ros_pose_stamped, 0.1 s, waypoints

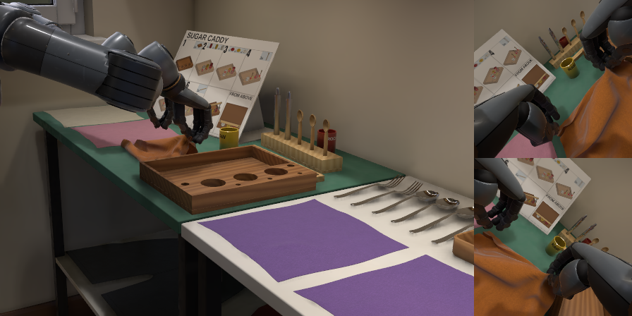R 561 -92 867, 1 0 -100, 99 15 1, 0, tips 19 49 118, 25 61 124, 6 56 124, -13 54 121. L 559 76 864, -1 0 -100, -99 13 1, 3, tips 15 -38 121, 24 -57 125, 6 -58 125, -13 -57 121. Base. Camera -118 -1432 1264, 50 82 -29, 86 -51 2
right_pose: {position: {x: 0.5605, y: -0.0919, z: 0.8666}, orientation: {x: 0.653, y: 0.758, z: 0.002, w: 0.002}}
right_gripper: {position: 0.0000}
right_thumb: {thumb_x: 0.0191, thumb_y: 0.0490, thumb_z: 0.1184}
right_index: {index_x: 0.0248, index_y: 0.0611, index_z: 0.1245}
right_middle: {middle_x: 0.0056, middle_y: 0.0562, middle_z: 0.1235}
right_ring: {ring_x: -0.0131, ring_y: 0.0535, ring_z: 0.1211}
left_pose: {position: {x: 0.5589, y: 0.0757, z: 0.8642}, orientation: {x: 0.658, y: -0.753, z: -0.003, w: 0.003}}
left_gripper: {position: 0.0026}
left_thumb: {thumb_x: 0.0148, thumb_y: -0.0383, thumb_z: 0.1210}
left_index: {index_x: 0.0244, index_y: -0.0571, index_z: 0.1247}
left_middle: {middle_x: 0.0056, middle_y: -0.0578, middle_z: 0.1251}
left_ring: {ring_x: -0.0135, ring_y: -0.0568, ring_z: 0.1206}
base: {forward: 0.0000, left: 0.0000, turn_left: 0.000}

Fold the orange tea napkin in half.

right_pose: {position: {x: 0.5607, y: -0.0918, z: 0.8658}, orientation: {x: 0.653, y: 0.757, z: 0.004, w: -0.001}}
right_thumb: {thumb_x: 0.0220, thumb_y: 0.0706, thumb_z: 0.1061}
right_index: {index_x: 0.0228, index_y: 0.0388, index_z: 0.1151}
right_middle: {middle_x: 0.0056, middle_y: 0.0472, middle_z: 0.1189}
right_ring: {ring_x: -0.0132, ring_y: 0.0534, ring_z: 0.1211}
left_pose: {position: {x: 0.5573, y: 0.0749, z: 0.8627}, orientation: {x: 0.658, y: -0.753, z: -0.002, w: -0.001}}
left_gripper: {position: 0.0118}
left_thumb: {thumb_x: 0.0153, thumb_y: -0.0310, thumb_z: 0.1226}
left_index: {index_x: 0.0247, index_y: -0.0618, index_z: 0.1256}
left_middle: {middle_x: 0.0056, middle_y: -0.0611, middle_z: 0.1258}
left_ring: {ring_x: -0.0135, ring_y: -0.0592, ring_z: 0.1209}
